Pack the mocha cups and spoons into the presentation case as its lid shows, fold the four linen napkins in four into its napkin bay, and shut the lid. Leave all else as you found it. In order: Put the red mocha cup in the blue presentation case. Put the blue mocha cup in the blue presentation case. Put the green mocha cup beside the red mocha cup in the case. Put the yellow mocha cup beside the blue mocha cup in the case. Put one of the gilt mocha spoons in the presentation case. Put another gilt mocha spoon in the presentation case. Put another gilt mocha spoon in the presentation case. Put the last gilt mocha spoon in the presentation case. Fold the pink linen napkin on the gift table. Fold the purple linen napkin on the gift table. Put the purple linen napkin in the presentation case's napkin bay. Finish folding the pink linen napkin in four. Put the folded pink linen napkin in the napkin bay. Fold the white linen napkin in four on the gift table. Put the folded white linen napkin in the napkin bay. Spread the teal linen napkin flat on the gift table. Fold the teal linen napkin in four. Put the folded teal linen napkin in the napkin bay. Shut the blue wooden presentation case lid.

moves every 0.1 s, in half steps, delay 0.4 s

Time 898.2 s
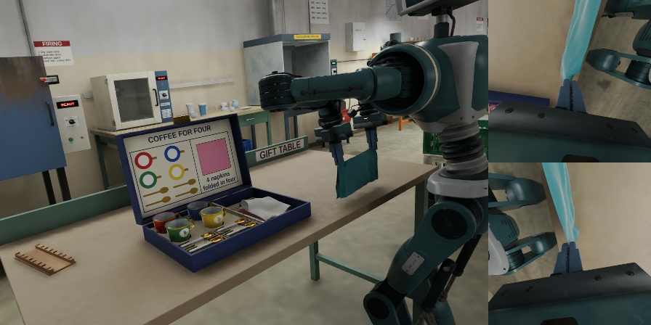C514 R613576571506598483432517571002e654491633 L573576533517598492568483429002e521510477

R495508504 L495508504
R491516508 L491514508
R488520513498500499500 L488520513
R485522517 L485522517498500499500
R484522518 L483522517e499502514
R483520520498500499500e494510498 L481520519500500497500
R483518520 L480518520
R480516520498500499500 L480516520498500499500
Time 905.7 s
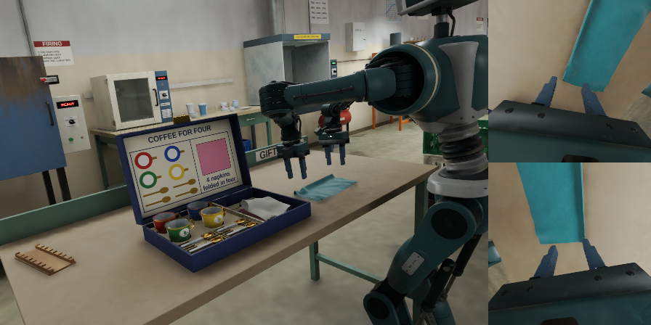C514 R586595597503599489422509562048e645504631 L543595567510599498578491438048e521516498

R519502457505464504500 L503502517500464507522
R510502456503464502500 L510502517499464504500
R506504455502462501500e471496481 L516502519496464502500e507498530
R502504454501462498500 L520504520497464500500e509500534
R500504456501464498500 L523504519497464500500e509500532
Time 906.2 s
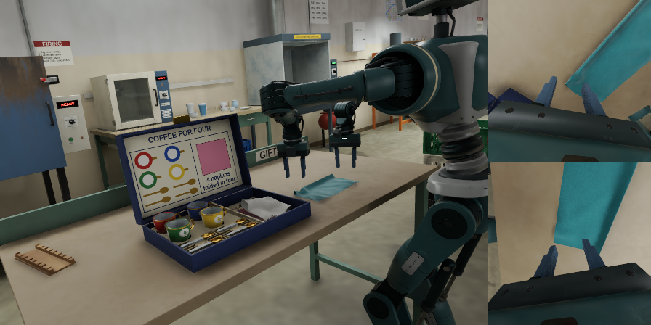C514 R593595586500600494406502533048e644502630 L542595572503600501595498467048e522516502

R500504456500464500500 L523504517496464499500
R500504456500464500500 L523502519496464499500
R498502459502464501500 L526504519497462500500
R493504462503462500500 L529506511497462500520
R487506468501462498500 L535506506498464499500
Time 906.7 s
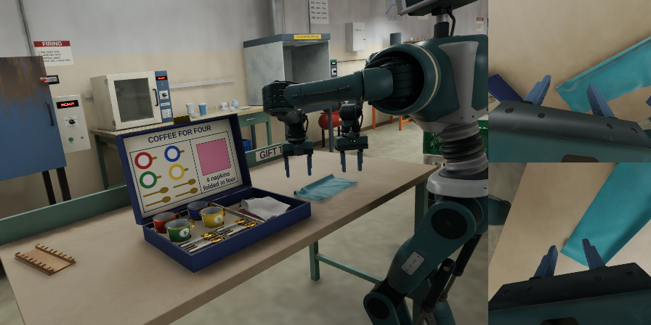C514 R595596574501600496400500500048e636501625 L546596577500600499600500500070e524516509

R480506473500464500500 L540504502498464499500
R478506476500464500500 L546506499500464500500
R477506478500464500500 L546508494500464500500
R476508482500464500500 L546510492500464500500
R477508488500466500500 L542508491498466499500
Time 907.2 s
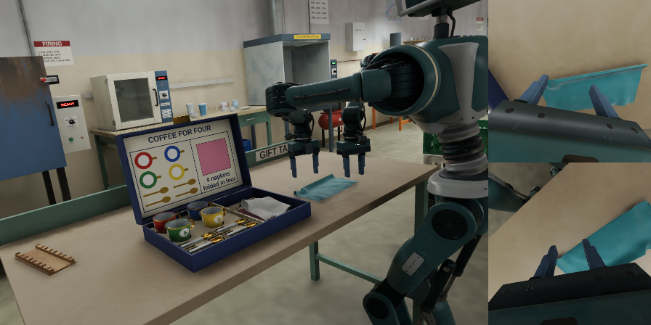C514 R594597564502600497406501466048e629503619 L553597580502600496594500534084e526518516

R483506493500476500500 L530506493500474500500
R491504496500484500500 L519506494500484500500
R497504498
R498502499 L503502500500498500500
hold
